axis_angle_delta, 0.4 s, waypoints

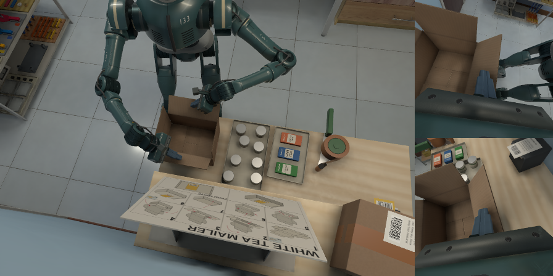R 621 28 168, 16 65 -75, 97 -25 -1, 0. L 383 83 171, -12 -67 -74, -98 19 -1, 0. Base. Camera 947 227 1228, -36 -7 -93, -2 100 -7

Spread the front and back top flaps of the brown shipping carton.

right position: 1.3 -0.4 2.4; rotation: -0.49 -0.49 -0.73 0.7; gripper: 0.3
left position: -1.3 0.4 2.2; rotation: 0.49 0.74 -0.46 0.8
base: 0.0 0.0 0.0
